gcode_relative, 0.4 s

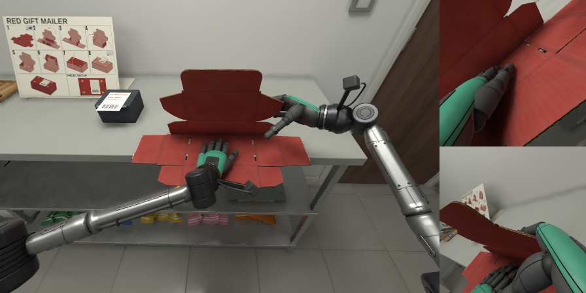R 557 -107 1010, -15 92 -37, 98 20 8, 96, tips 15 -12 123, 21 106 124, 4 107 126, -13 107 121, -28 105 102. L 517 0 834, 31 -4 -95, -94 13 -31, 33, tips 57 -103 75, 27 -145 95, 4 -156 98, -18 -146 96, -40 -123 85. Base. Head 0 38. Camera 128 0 1323, 72 0 -69, 0 -100 0

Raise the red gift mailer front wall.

T1 G91 G1 X-55.1 Y7.6 Z-30.9 A-7.2 B-6.0 C-7.8 S96.0
T1 M100 (index) -0.2 1.6 -0.4
T2 G91 G1 X0.0 Y0.0 Z0.0 A0.0 B0.0 C0.0 S15.9
T2 M100 (index) -0.7 0.7 1.0
T2 M100 (middle) 0.7 3.0 2.7
